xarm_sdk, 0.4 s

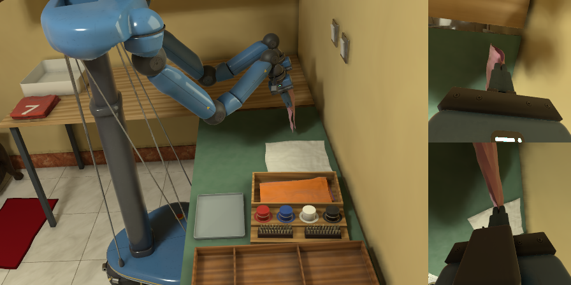R 627 -25 940, 34 -6 -94, 90 -28 34, 2. L 685 159 940, 33 -6 -94, 90 -28 33, 2. Base. Camera 96 -1543 1798, 11 83 -54, 98 -18 -9
right.set_servo_cartesian([626.7, -25.1, 940.4, 160.1, -2.1, 73.5])
right.set_gripper_position(21)
left.set_servo_cartesian([684.8, 158.9, 940.0, 160.8, -2.2, 73.5])
left.set_gripper_position(20)
base.move(0.0, 0.0, 0.0)

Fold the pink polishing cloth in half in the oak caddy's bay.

right.set_servo_cartesian([618.9, -17.9, 970.9, 154.0, -3.4, 70.5])
right.set_gripper_position(0)
left.set_servo_cartesian([689.3, 161.2, 970.6, 154.9, -3.3, 70.4])
left.set_gripper_position(0)
